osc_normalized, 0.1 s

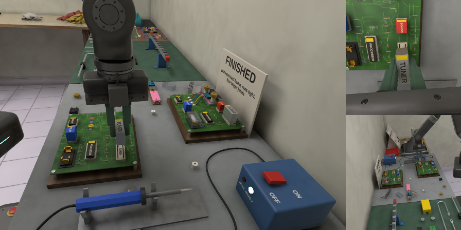R 476 37 95, 0 0 -100, 92 40 0, 17. Base. Camera 613 -329 361, -7 86 -51, 99 12 7

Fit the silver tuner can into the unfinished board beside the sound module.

[0.002, -0.006, -0.020, 0.000, 0.000, 0.000, 1.00, 0.000, 0.000, 0.000]
